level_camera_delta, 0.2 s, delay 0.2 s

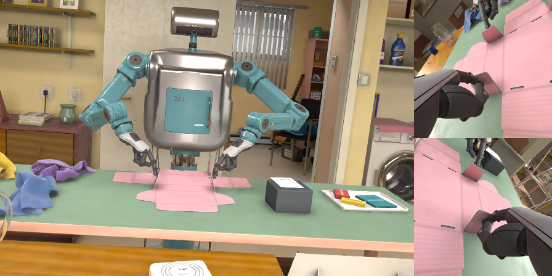R -211 410 1492, 0 100 0, 87 0 -49, 0, tips 32 78 94, 30 111 121, 6 40 64. L 117 411 1525, 0 100 1, 76 0 65, 0, tips 32 -78 94, 29 -110 121, 5 -40 64. Base. Camera 460, 1 18 98, 100 -8 0

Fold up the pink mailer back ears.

R528519503500500500500t500500500i501501499m500500500 L472519497t500500500i501499500m500500501 B500500500
